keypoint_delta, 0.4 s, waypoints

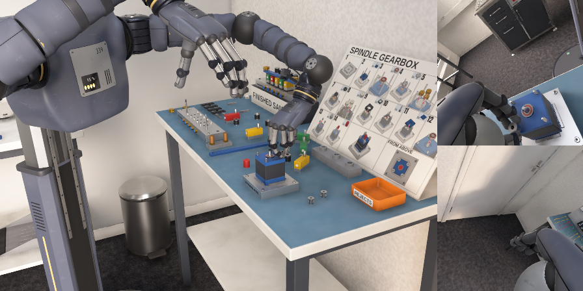R -25 192 730, 0 100 0, 87 0 -49, 96, tips 15 -12 123, 21 106 124, 4 106 125, -13 107 122, -28 104 102. L 140 467 1076, 0 100 1, 82 -1 57, 7, tips 15 -36 124, 24 -57 125, 6 -58 125, -10 -41 63, -21 -39 57. Base. Camera 575, -2 38 92, 100 5 0

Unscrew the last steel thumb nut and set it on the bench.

R499500500 L499499501481500502518500494t502490497i499505498m500504498r500500497l500500497 B500500500
